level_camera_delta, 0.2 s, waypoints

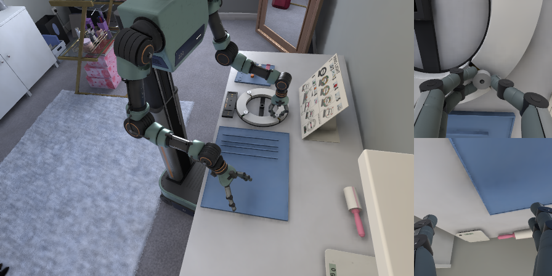R 61 984 510, 49 83 -26, 46 0 89, 126, tips 0 -75 146, 12 74 147, -12 74 147. L 313 1076 1034, 0 100 0, 98 0 -22, 15, tips 0 17 145, 12 -16 147, -12 -14 146. Base. Camera 1121, -6 77 64, 100 8 0

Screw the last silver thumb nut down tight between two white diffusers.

R500500500500500500500t500500500i500500500m500500500 L499499500501494499486t500497499i500503500m500503500 B500500500
